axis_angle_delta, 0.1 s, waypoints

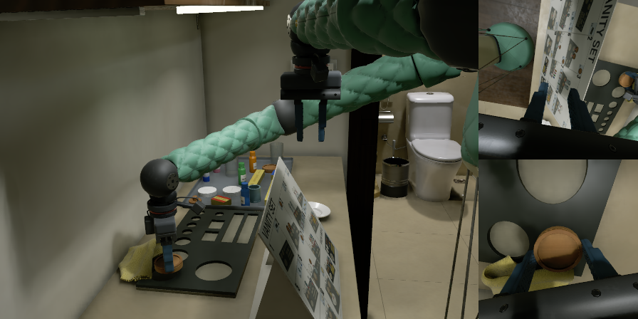R 888 -71 56, 0 -1 -100, -17 99 0, 66. L 568 55 383, 0 0 -100, 97 -24 -1, 30. Base. Camera 740 921 620, -3 -95 -31, -100 5 -4

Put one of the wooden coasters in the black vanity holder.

right position: -0.2 0.2 -1.0; rotation: -0.34 -0.47 -0.82 0.5; gripper: 5.8
left position: 0.0 0.1 0.0; rotation: 0.29 -0.93 0.20 0.5
base: 0.0 0.0 0.0
